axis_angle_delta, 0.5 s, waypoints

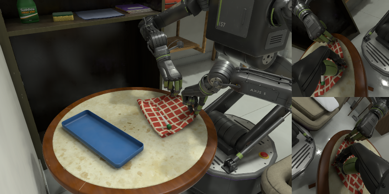R 324 -44 601, 1 1 -100, 0 100 1, 0, tips 16 44 122, 24 57 125, 6 56 125, -10 43 56, -22 41 51. L 329 109 601, 1 -1 -100, 1 100 -1, 0, tips 15 -41 125, 25 -53 126, 7 -54 126, -10 -43 56, -22 -42 51. Base. Camera 831 655 1087, -41 -76 -51, -88 48 -1

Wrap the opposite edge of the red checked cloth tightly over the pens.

right position: 3.4 -0.3 2.9; rotation: -0.01 0.79 -0.61 10.7; thumb: 0.1 0.6 -0.3; index: -0.2 -0.8 -0.3; middle: 0.0 -0.7 -0.3; ring: 0.0 0.0 0.0; little: 0.1 0.0 0.1
left position: 3.7 -0.1 3.5; rotation: 0.15 0.99 -0.07 8.3; thumb: 0.2 -1.7 -0.7; index: -0.4 1.1 -0.4; middle: -0.1 1.0 -0.5; ring: 0.0 0.0 0.0; little: 0.1 0.1 0.1
base: 0.0 0.0 0.0
